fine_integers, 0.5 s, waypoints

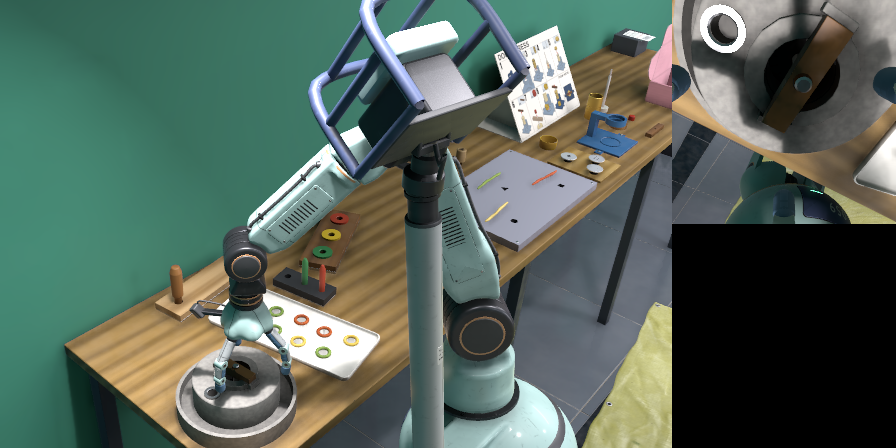R 269 282 130, 1 0 -100, 10 -99 0, 125, tips 0 -72 147, 60 35 147, -61 35 147. Base. Camera -550 981 1140, 55 -63 -54, -73 -68 4
26857,28193,13023,31359,1628,91,12540,0,-7239,14696,6021,3495,14681,-6071,3505,14727,0,0,0

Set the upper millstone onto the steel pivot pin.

26857,28191,13024,31360,1627,91,11234,0,-6686,14697,5283,3016,14674,-5558,3215,14722,0,-1,0
